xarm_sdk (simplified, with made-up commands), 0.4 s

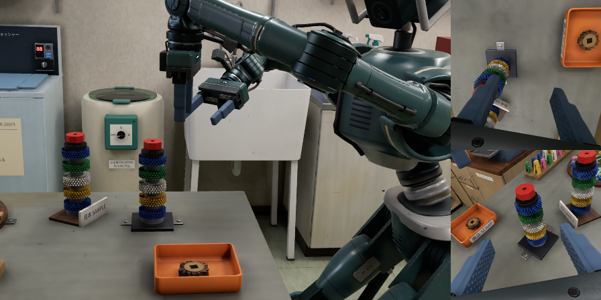R 466 -51 218, 63 65 -42, 72 -70 0, 77. L 518 135 271, 0 -3 -100, 24 97 -3, 60. Base. Camera 591 1238 520, -14 -95 -28, -99 13 4
right.set_servo_cartesian([466.4, -50.9, 218.3, -179.6, -65.0, 45.5])
right.set_gripper_position(593)
left.set_servo_cartesian([518.0, 135.2, 271.0, -178.4, 0.6, 165.9])
left.set_gripper_position(462)
base.move(0.0, 0.0, 0.0)

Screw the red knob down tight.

right.set_servo_cartesian([466.7, -51.5, 217.9, -179.6, -65.0, 45.5])
left.set_servo_cartesian([511.7, 144.9, 274.4, -178.5, 0.2, 165.9])
base.move(-0.1, -0.2, 0.0)
